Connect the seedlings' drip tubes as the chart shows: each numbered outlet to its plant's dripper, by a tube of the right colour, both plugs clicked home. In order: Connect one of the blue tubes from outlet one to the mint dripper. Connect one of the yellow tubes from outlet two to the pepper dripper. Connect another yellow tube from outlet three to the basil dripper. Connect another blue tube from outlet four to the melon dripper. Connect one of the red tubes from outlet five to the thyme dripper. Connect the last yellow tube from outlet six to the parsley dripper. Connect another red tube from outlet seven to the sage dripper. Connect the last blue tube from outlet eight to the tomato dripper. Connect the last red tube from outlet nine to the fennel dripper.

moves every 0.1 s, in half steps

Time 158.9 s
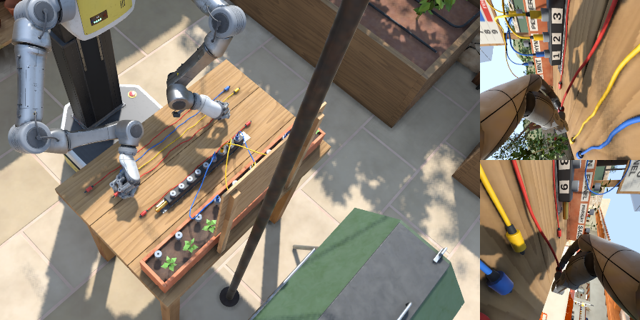C561 R441919432442557442570500429000t518540622i519564623m507549567r489547560e378852448 L534919533549558565420500560000t518459622i519436624m507451567r489453559e527818554

R505488502502500496500e504490495 L504490502496498500500t501487495e502488501
R510478502507502490500e500482491 L509478500488496503500
R517464501511506481500 L517464501480492506500
R523450502516508474500 L523452502472490509500
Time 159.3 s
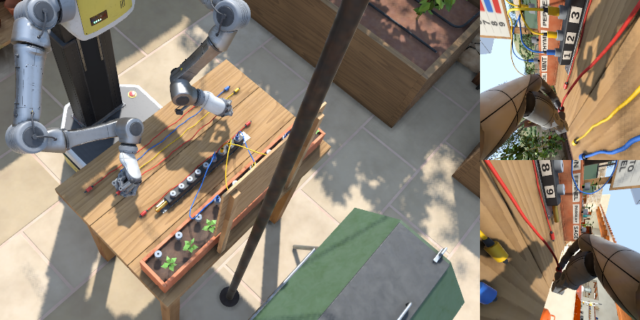C561 R444913432447567448568497427000t518540622i519564623m507549567r489547560e377849447 L537913533544566560417504556000t518459622i519436624m507451567r489453560e531813557

R528442501517508472500 L526442501467488511500
R528440501517508471500 L527440499467488511500t502486494i502514493e544442559
R529440500518508469500 L527440499467488511500t502483493i503517491e539444561
R529440500518510469500 L526442501467486511500t502486494i502514493e535450564
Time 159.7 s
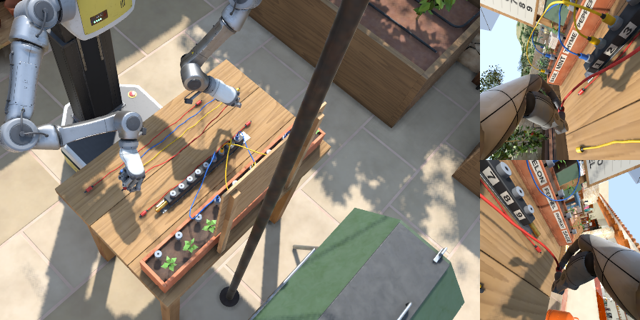C561 R451902433461584462562493422000t518540622i519564623m507549567r489547560e373843444 L542901531533583544412510547000t518459622i521436624m507451567r489453560e540800570

R529440500517510471500 L529442500465486511500t502488495i501513494
R529440500517508471500 L528442501465488511500t502488495
R529442500518508469500e484476491 L528442501465488511500t502486494i502514493
R529444500518508469500 L531442499467488511500t502486494
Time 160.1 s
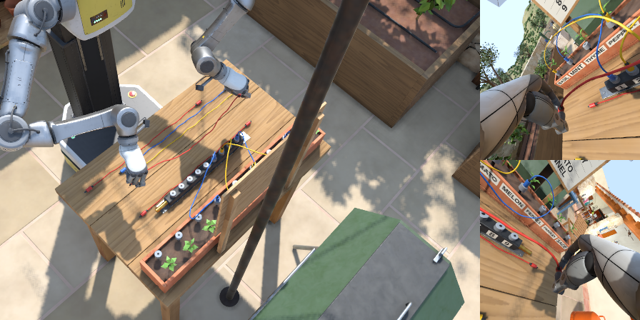C561 R458890433479595476555491417000t518540622i519564623m507549567r489547560e369838443 L548889530523595523407514535000t518459622i518436624m507451567r489453560e547791586

R536448498518508469500 L539446491467488511500t502487495i503513494e520472574
R544454495518508469500 L549450484465488511500t502487495e514478567
R552464492518510469500 L560456472465488511500t502487495i502513494e511486559
R559470489518510469500t502514494i502487494 L571458464464488512500t502485494i502516492e510500552
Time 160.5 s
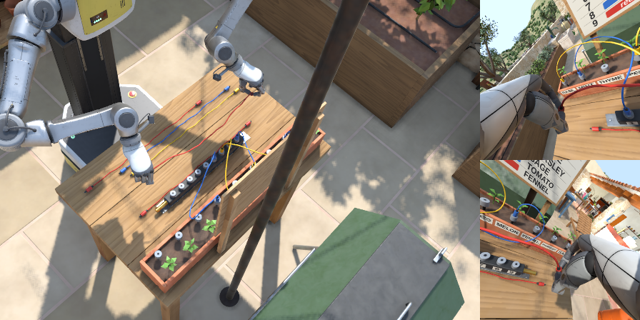C561 R469881432501600491547492412000t518540622i519564623m507549567r489547560e368836442 L559879524513599499403513522000t518459622i519435624m507451567r489453560e550786601

R562472488518508469500t502514494 L577458460465488511500t502486494i502514493e508502545
R562474488516508468500t502516493i503485493 L579460461465488511500t503483492i503517491e506506536
R561476490516508468500t503519491i504482490 L575460459465488511500t503480491i503520489e506514527
R561476490516508468500t503522489i504480488 L575460459463488510500t503478489i503522487e506516522
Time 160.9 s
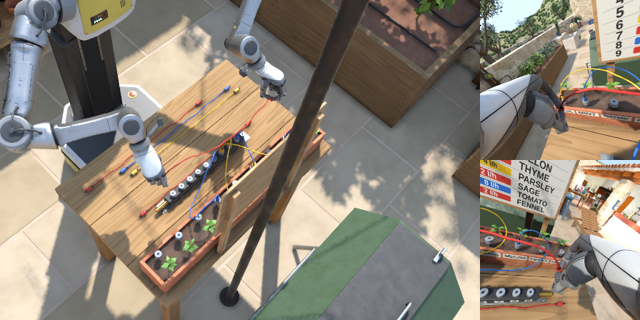C561 R485875430523597504540495408000t518540622i519564623m507549567r489547560e373839443 L576870513506597475401509510000t518459622i518436624m507451567r489453560e552786610

R561480496516508468500t503524488i505477487 L571466459465488511500t504476488i505524485e504518511
R559488504517508471500t504527486i506475485 L561474457467488510500t504473486i506526484e503524497
R555510524512508477500t504526486 L536492453473490508500t504473486e504534482
R551530547508506482500t504526486 L508512447479494504500t504473486e502540466
